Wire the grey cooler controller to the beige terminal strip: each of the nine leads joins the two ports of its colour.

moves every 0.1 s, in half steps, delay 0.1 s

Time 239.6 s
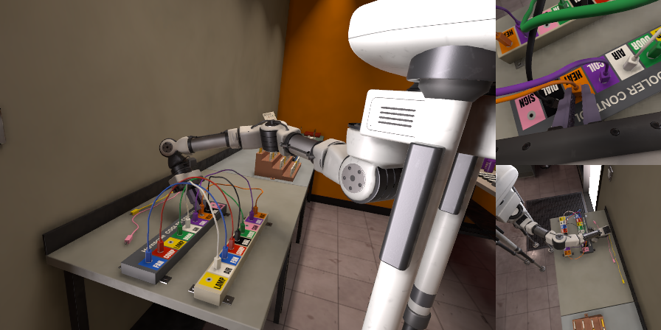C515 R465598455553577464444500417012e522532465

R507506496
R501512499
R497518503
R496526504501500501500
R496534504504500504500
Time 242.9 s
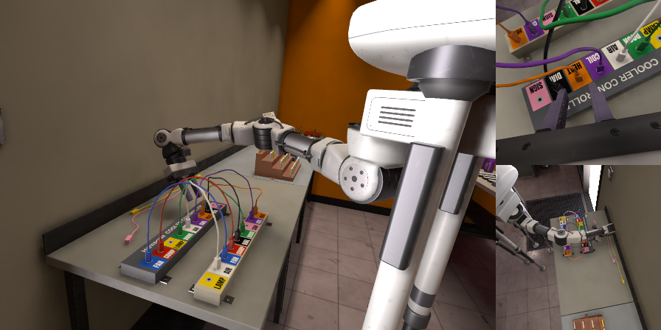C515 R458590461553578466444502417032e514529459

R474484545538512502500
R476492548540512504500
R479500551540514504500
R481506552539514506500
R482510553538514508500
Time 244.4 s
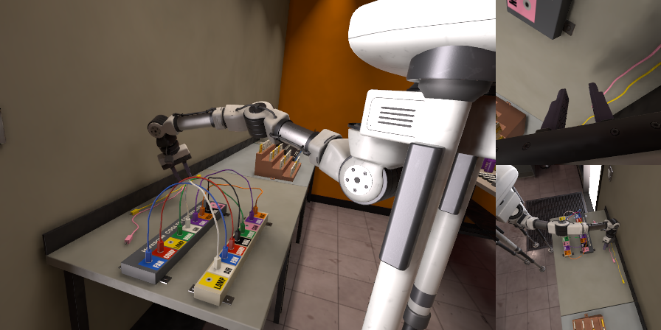C515 R442588499531589532413540471032e509519453

R482504553532514522500e511504509
R479504551531512523500
R481506552531512526500
R482506551531512526500e512514513
R483508552529512527500
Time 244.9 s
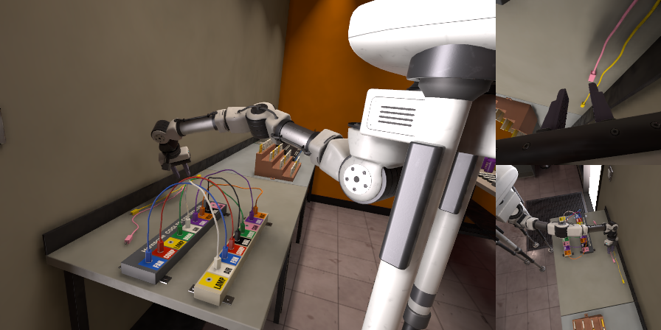C515 R437589512519583553404527491032e511520455

R484516546528512529500
R488522542526510527500
R492536532522508523500
R497542523517506517500e507536513
R498530513510504510500e510530510
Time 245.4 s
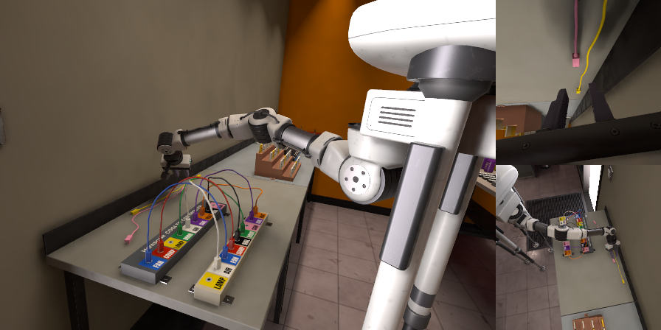C515 R433593523506572570400505504032e513524458

hold
hold
hold
hold
R507518499503508500505
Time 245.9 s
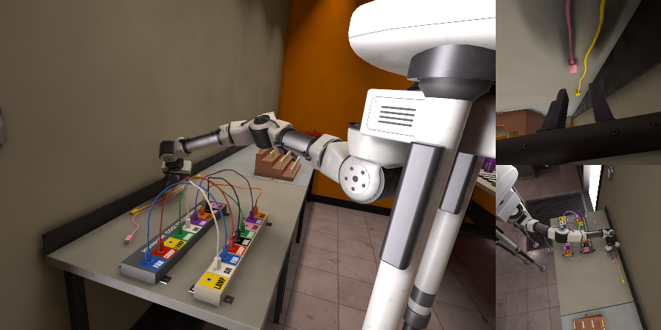C515 R433597524504569572400500506032e514528459

R514534500507516499500
R514546503509522497500
R510542510509520497500
R507536510504514499500
R504528510e492538491
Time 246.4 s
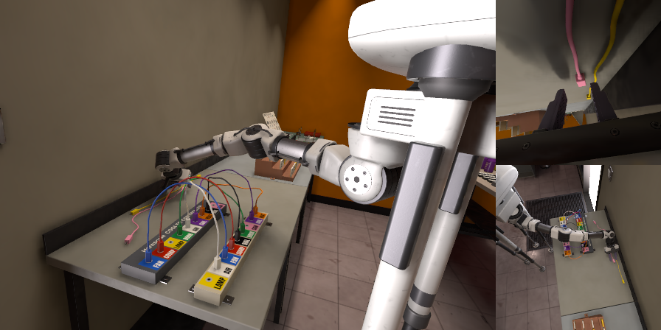C515 R436606526515565575402500520037e509536456

R503518506
R501510501
hold
hold
hold
R500500500500500500463
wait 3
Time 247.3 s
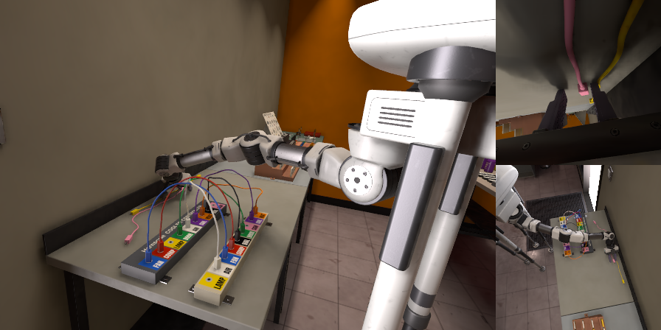C515 R436609526516564575402500521037e508541455

hold
hold
hold
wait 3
R500478500500500500507
R501454499497500500500
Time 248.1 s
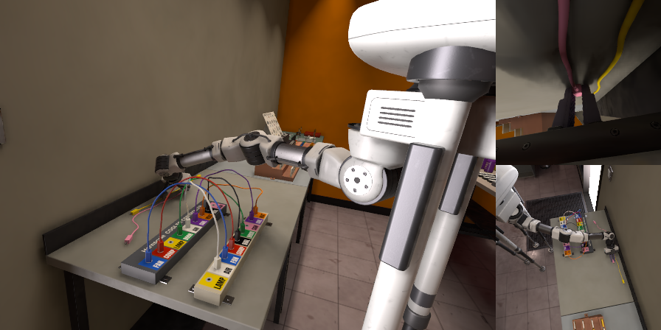C515 R436609526516565575402500521012e508541455

R506436494484498501500
R512436486472498502500
R519438479463500502500
R522442474459500503500
R526446472459498503500
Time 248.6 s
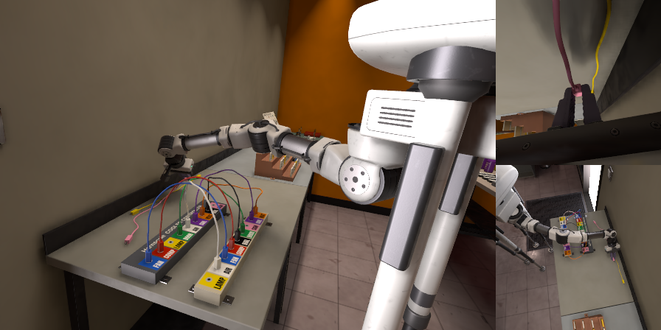C515 R438595524515576564402502520012e514531459

R530450471457498505500e539462521
R535452467456498503500
R539456463456498503500
R543464458457498505500
R547472457457498505500
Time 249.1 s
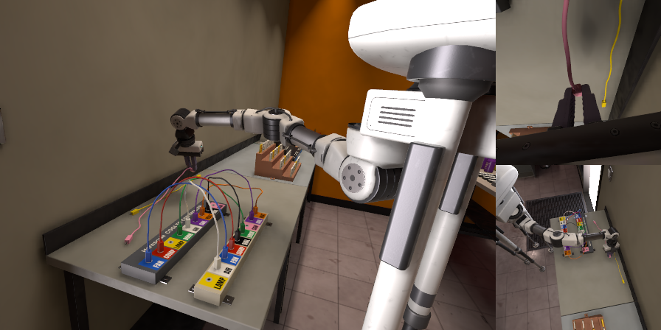C515 R446582516512594532402506517012e524523465

R550484454457498505500
R553494451457498505500e562506524
R556502452459498506500e563510525
R556504452457498508500e562514524
R556508452457498508500
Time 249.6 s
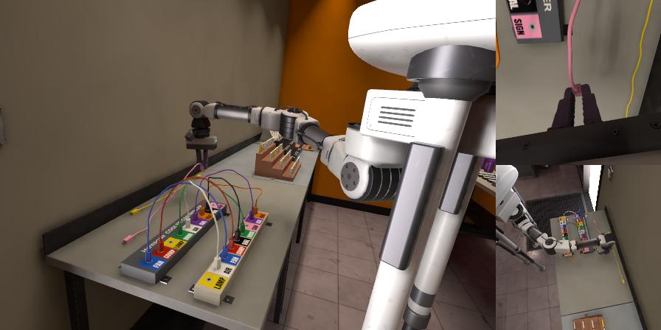C515 R459578504506600498401507513012e539522471

R555510450457498508500
R549518447457498508500
R539524446457496508500
R525534445457496508500e531552506
R514542445457498508500
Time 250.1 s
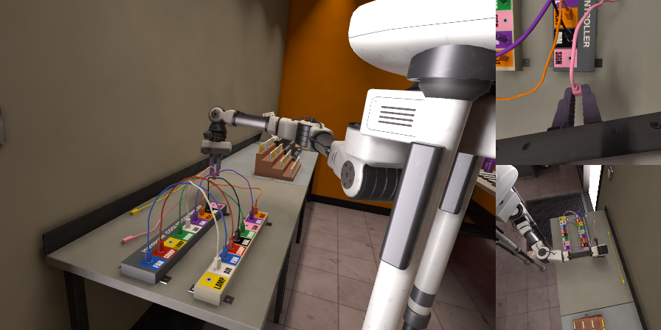C515 R471582492500593462400504509012e554532476

R504546446460500508500
R500546450466500508500
R498542458479498504500
R498534469490500501500
R497520483499500501500
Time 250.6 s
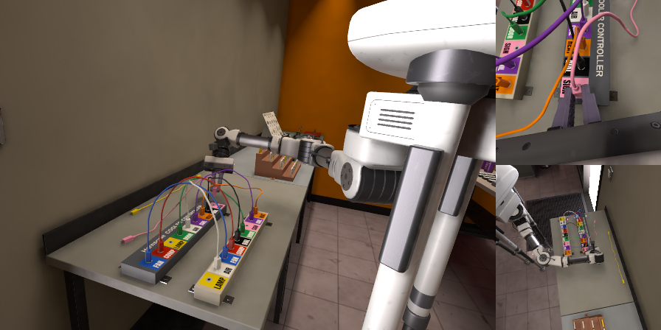C515 R473593479496577436400500507012e557546476

hold
R500500500
hold
hold
hold
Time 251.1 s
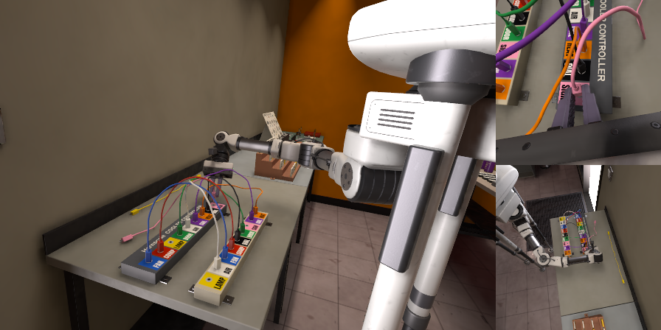C515 R473595476495576436400499507012e558548476

hold
hold
hold
hold
hold
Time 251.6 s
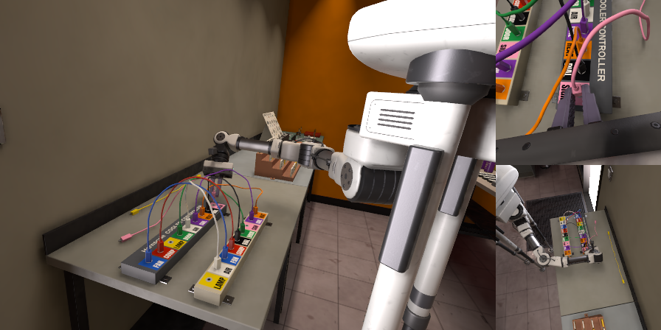C515 R473595476495576436400499507012e558548476

hold
hold
hold
R501506499500500500490
R503512497
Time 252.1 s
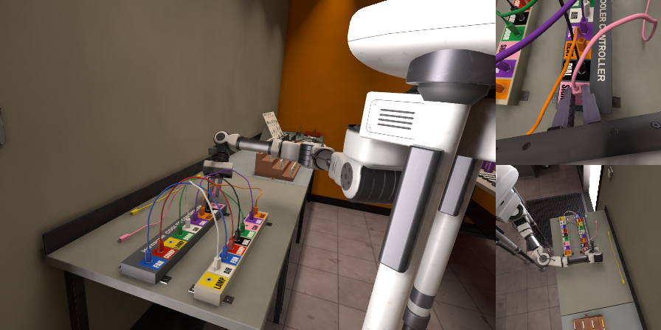C515 R473595476495576436400499507012e558548476

R503514497
R500512497
R499512499
R499514499
R500516500
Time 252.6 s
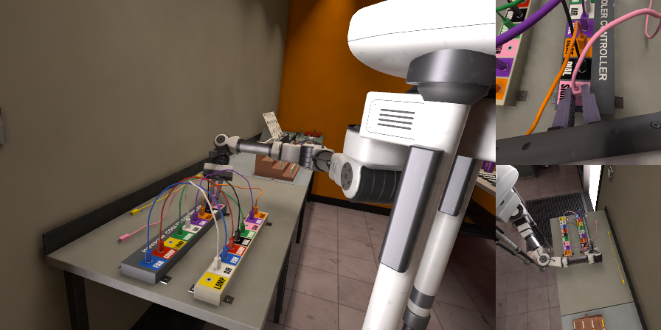C515 R473598476495576436400499507012e558550476

R500520500
R501528501501500499500
R500536503506500497500
R499542501
R499546501509500497500
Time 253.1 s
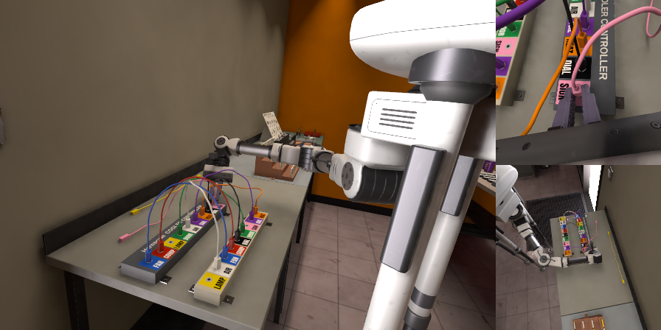C515 R473599476495576435400499506012e558551475

hold
R500536503
R499522501504502499500e507496502
R500508500501502499500
R500500500
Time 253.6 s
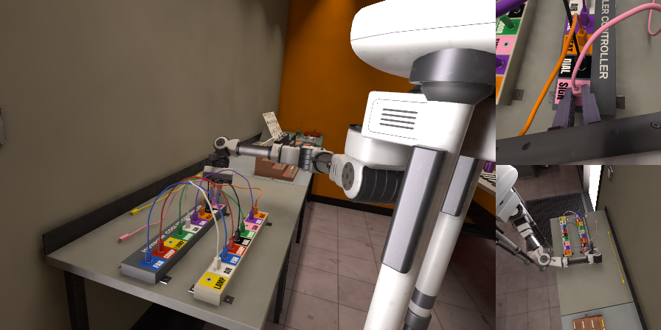C515 R473600476495576435400499506012e557552475

R500496500501500499500
hold
hold
R500506500
R500512500500500500510
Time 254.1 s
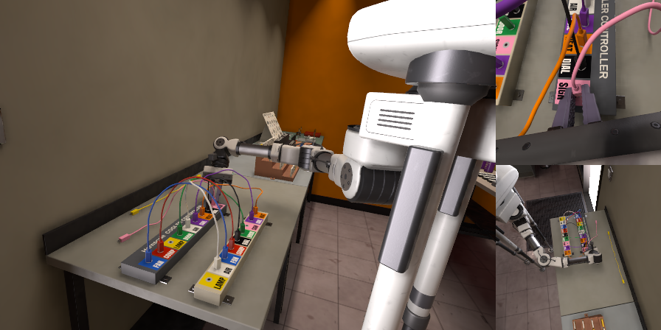C515 R473600476496576436400500506012e558551475

R500508500
R500504500500500500520
R500500500
hold
hold
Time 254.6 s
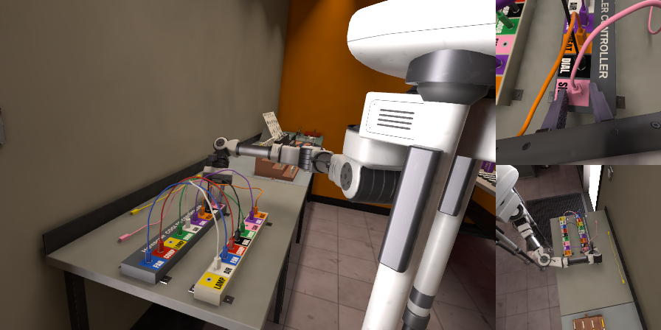C515 R473601476495576435400499506032e558551475

R500498503
R501482516
R501460530
R502440545e477462502
R503430552e473454501
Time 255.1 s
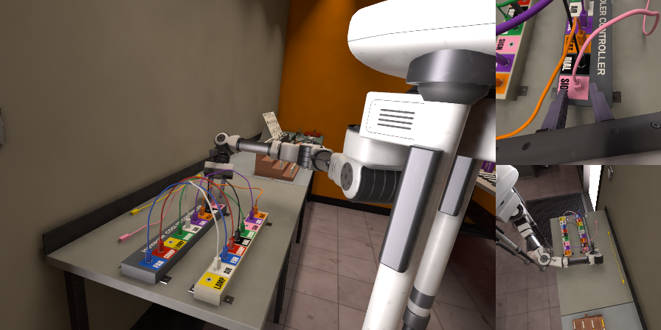C515 R473594481495576435400499506032e556547476

R505418554e469448499
R501410544e469450497
R486408514e466450497
R468416481
R447432454
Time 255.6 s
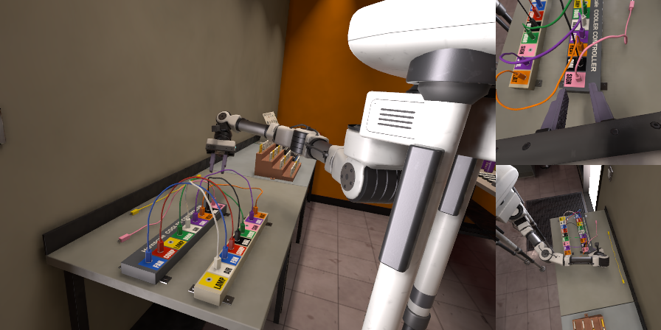C515 R472574489495576435400499506032e550537475

R433448439
R425460434e454478486
R425464434e447478485
R429468438e449484482
R435472444e452486482
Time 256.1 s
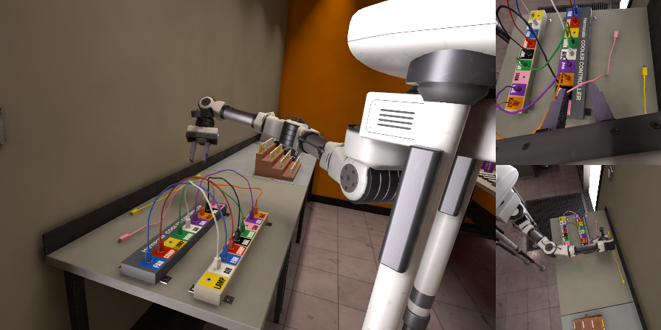C515 R455562474496576436400500506032e539531472

R446478452
R457482461
R475490477
hold
hold
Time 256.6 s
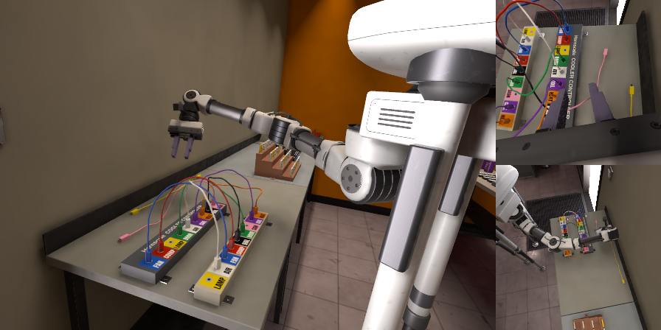C515 R444557464495576436400500506032e530528468

hold
hold
B499501500
B495505500
B486514500
B476524500
